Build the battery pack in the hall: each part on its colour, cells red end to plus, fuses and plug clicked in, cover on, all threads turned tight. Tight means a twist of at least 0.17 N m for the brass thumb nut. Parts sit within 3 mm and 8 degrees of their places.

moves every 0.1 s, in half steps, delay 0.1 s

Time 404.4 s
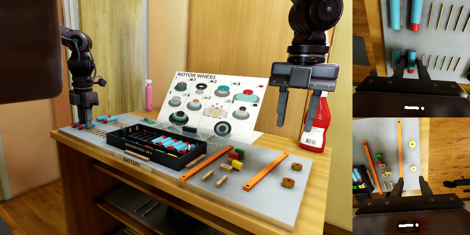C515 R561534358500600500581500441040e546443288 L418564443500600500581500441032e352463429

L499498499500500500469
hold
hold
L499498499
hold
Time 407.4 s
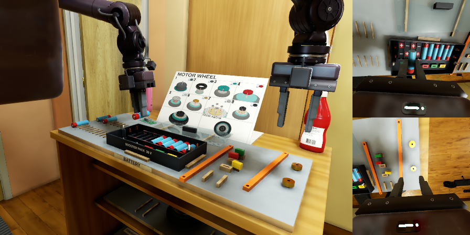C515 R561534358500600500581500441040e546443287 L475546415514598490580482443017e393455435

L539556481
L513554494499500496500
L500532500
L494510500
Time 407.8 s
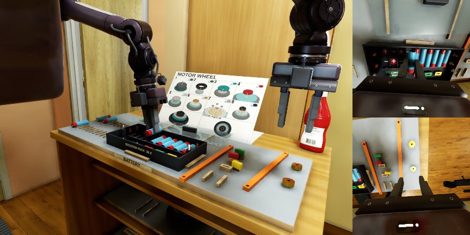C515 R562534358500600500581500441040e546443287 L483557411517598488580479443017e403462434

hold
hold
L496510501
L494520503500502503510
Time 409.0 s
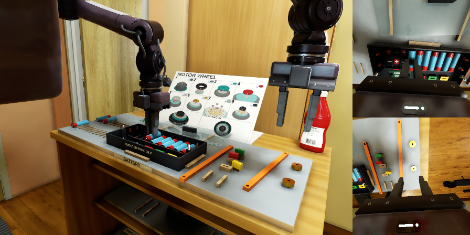C515 R561533358500600500581500441040e546443287 L483558411501600499581498441010e414461431

L494498503501500501500
L491500502
L494508500
L499516499
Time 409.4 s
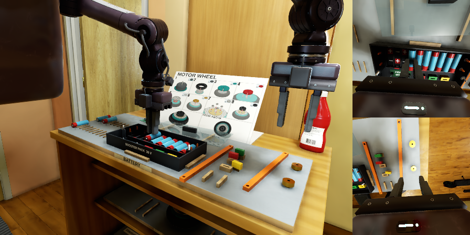C515 R561533358500600500581500441040e546443288 L482558412499600500581501441010e417459429

L500520497
L499522499
L497526500
L494526500
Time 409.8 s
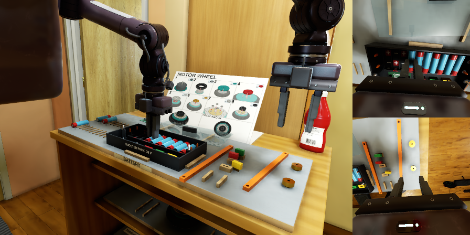C515 R561534357500600500581500441040e546443287 L483561411499600500581501441010e418461429

L494528500
hold
hold
hold
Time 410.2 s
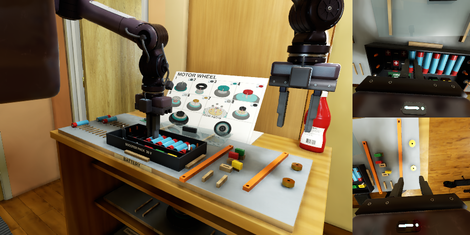C515 R561533357500600500581500441040e546443288 L483561411500600501581501442010e418462429

L494492503
L487458509500500500522e484472504
L470430527
L450426543
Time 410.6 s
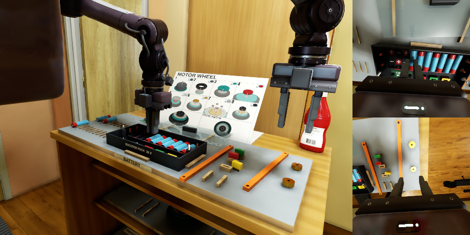C515 R562534358500600500581500441040e546443288 L482555414499600500581501441010e416459429

L431452561
L423478573
L423494579e427492512
L424500577e430492507
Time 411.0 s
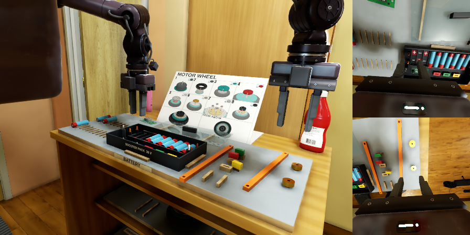C515 R561533357500600500581500441040e546443287 L467546428500600500581500442032e400453434

L426500576e433496504
L423498576
L420498576
L420500576
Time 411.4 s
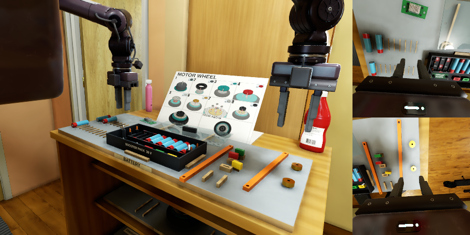C515 R561534358500600500581500441040e546443287 L451547445500600500581500441032e383452435

L423498579
L424500577e462500494
L426510573e471502494
L433524566e482510498
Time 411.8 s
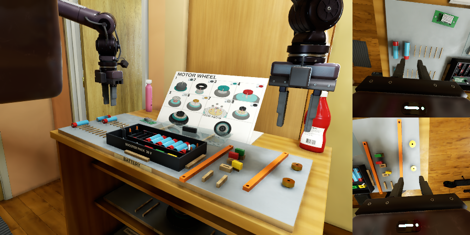C515 R561533358500600500581500441040e546443287 L434547462500600500581500441032e371453433

L456540543
L479550519
L493536504
hold
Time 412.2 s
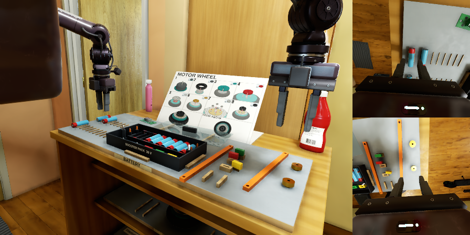C515 R561533358500600500581500441040e546443287 L425556471500600500581500442032e368457433

hold
L499496496500500500500
L497500497
L499514499
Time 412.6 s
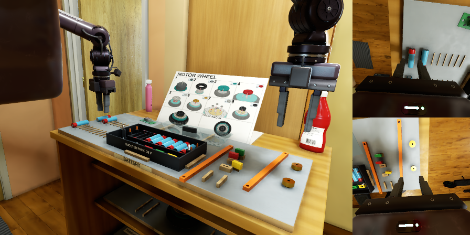C515 R561533358500600500581500441040e546443287 L425556470499600500581501441032e368458434

L499530496
L499532496
L499528496
hold
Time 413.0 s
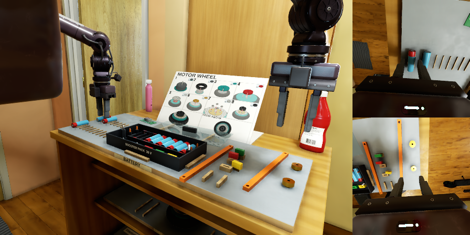C515 R561533358500600500581500441040e546443287 L426562470499600500581500441032e369460434

L497504497
L499498499
L499498499499500499468
hold
hold
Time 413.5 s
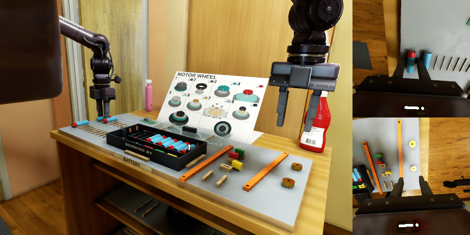C515 R561533358500600500581500441040e546443287 L426564470500600500581500441032e369461434

hold
hold
hold
hold
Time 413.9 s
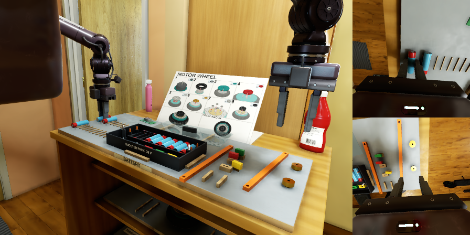C515 R561533358500600500581500441040e546443287 L426564470500600499581500441017e369461434

hold
L499464496
L502430493
L518414478500500497500
L536420459497500497500
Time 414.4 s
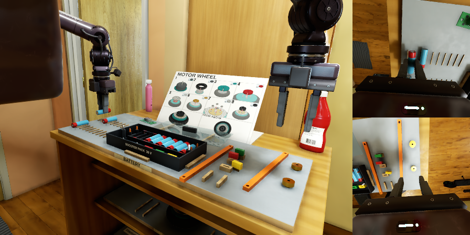C515 R561533358500600500581500441040e546443287 L426554469501600500581499442017e367458434

L554446440496500496500
L567474428495500494500
L572492421495500494500e536494507
L573498420495500494500e542494508
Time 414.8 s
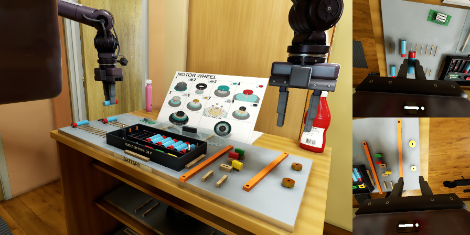C515 R561533358500600500581500441040e546443287 L439544456504600497581495442017e368455433

L573498420495500491500e542500508
L572498418493500493500
L570498420493500493500
L569500421495500491500
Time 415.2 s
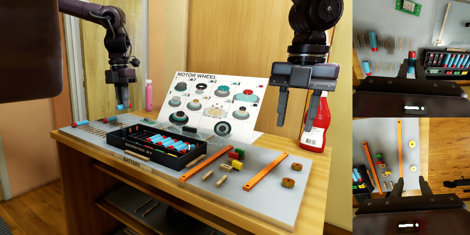C515 R561533358500600500581500441040e546443287 L456544438509599493581488442017e377454435

L572498421496500493500e557504503
L570502423495500494500e565504500
L566522429495502494500e562514500
L554544440496500493500
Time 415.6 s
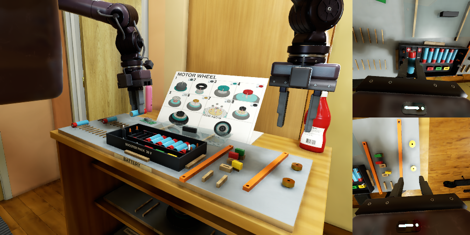C515 R561533358500600500581500441040e546443287 L472545421514598489580482443017e389456435

L533556462
L511556485
L500534497499500499500
L496510501
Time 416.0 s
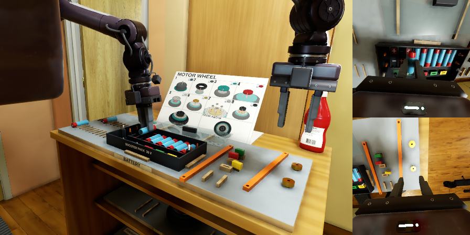C515 R561534358500600500581500441040e546443287 L478557414516598487580480443017e398462435

hold
L496498498
L499500499
L499510501501502499500
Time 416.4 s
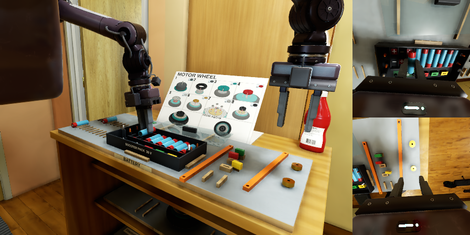C515 R561533358500600500581500441040e546443287 L478557414516598487579479443017e398463435

L497522503501502499510
L496516501501500499506
L497504500500500500500
hold
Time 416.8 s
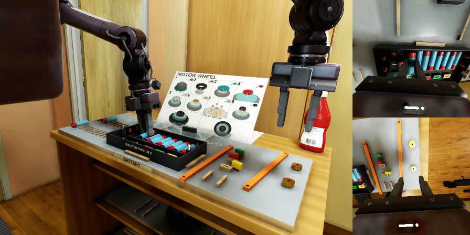C515 R561534358500600500581500441040e546443287 L478561414517598488579479442017e398465436

hold
hold
L496496498503500503500
L496486498513500518500
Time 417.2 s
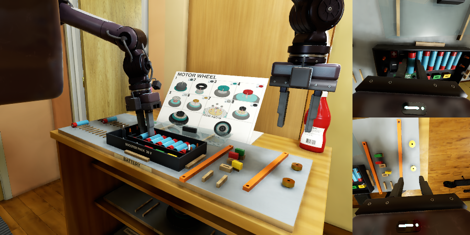C515 R561534358500600500581500441040e546443287 L478561414516598488579480442023e399465435

L497476500524500532487e595460470
L501482499519500524500e572470475
L500492497
L494498500501500501500
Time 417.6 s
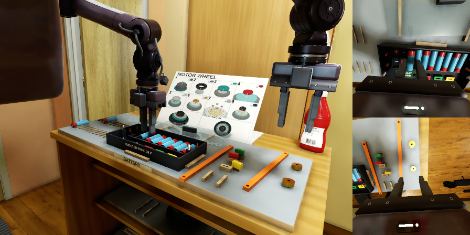C515 R562534357500600500581500441040e546443287 L479557414500600500581500441022e411459431

hold
hold
L497502500
L499508499
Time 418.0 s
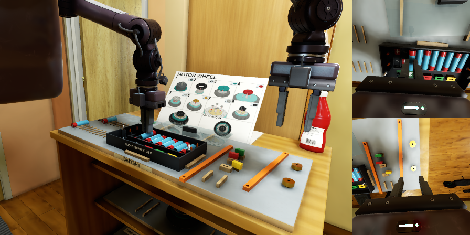C515 R561533358500600500581500441040e546443288 L478557415500600500581500441010e412459431

L499516499
L497520500
L497522500
L494526500
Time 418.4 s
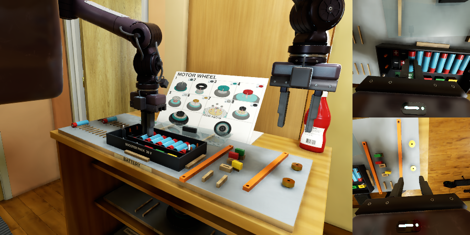C515 R561533357500600500581500441040e546443287 L479560415500600500581500441010e412461431

L496528498
L496528498
hold
hold
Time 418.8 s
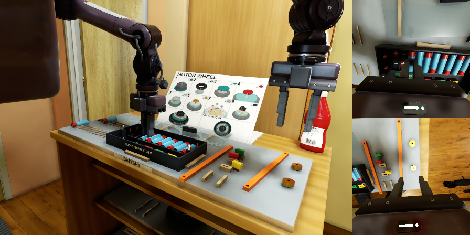C515 R561533357500600500581500441040e546443288 L479561415501600501581500441010e413462431

hold
L493494501
L487460506
L473430524e463458507
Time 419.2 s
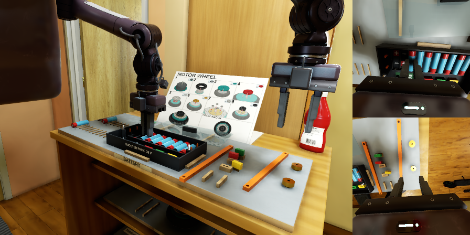C515 R562534358500600500581500441040e546443288 L478559415500600500580500441010e413462431

L454426542501500499521e444454510
L436452558e433472513
L429480570e432488511
L428494579e432494508
